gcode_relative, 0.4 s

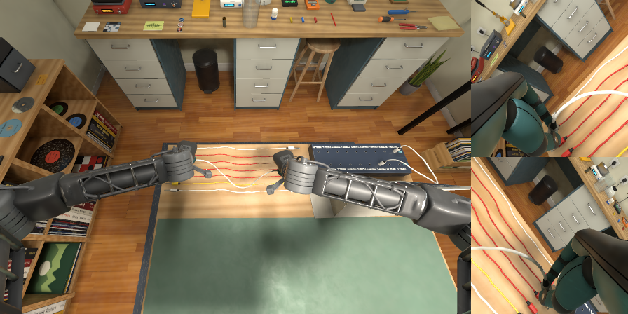R 466 -171 185, -4 -25 -97, 97 24 -10, 2, tips 15 35 123, 16 60 125, 6 45 63, -10 43 56. L 509 173 182, -2 24 -97, -100 6 4, 3, tips 15 -35 124, 16 -60 125, 7 -45 62, -10 -43 56. Base. Head 0 65. Camera 221 0 839, 42 0 -91, 0 -100 0

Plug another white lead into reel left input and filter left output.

T1 G91 G1 X24.4 Y25.0 Z45.6 A14.5 B3.4 C4.4 S0.0
T1 M100 (thumb) 0.1 0.0 0.5
T1 M100 (index) -0.1 0.4 0.4
T2 G91 G1 X41.0 Y-29.1 Z46.4 A-15.3 B0.8 C-1.4 S0.0
